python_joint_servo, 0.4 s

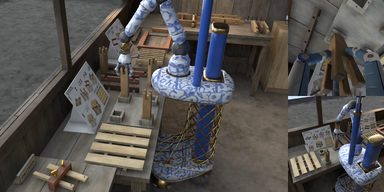R joints 3 19 13 129 -4 33 -77, 405 59 945, 0 3 -100, 1 100 3, 42, tips 0 -21 145, 29 16 146, -29 16 146. Torso joints 579. Base. Camera 37 1700 1816, 12 -84 -53, -99 -16 3
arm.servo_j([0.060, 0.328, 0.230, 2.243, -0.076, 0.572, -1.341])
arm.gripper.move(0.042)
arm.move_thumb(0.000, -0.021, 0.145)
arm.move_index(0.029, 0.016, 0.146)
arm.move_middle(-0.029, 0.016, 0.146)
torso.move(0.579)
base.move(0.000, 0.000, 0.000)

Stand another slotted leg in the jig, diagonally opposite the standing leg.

arm.servo_j([0.045, 0.392, 0.214, 2.255, -0.103, 0.495, -1.319])
arm.gripper.move(0.027)
arm.move_thumb(0.000, -0.018, 0.143)
arm.move_index(0.003, 0.012, 0.136)
arm.move_middle(-0.003, 0.012, 0.136)
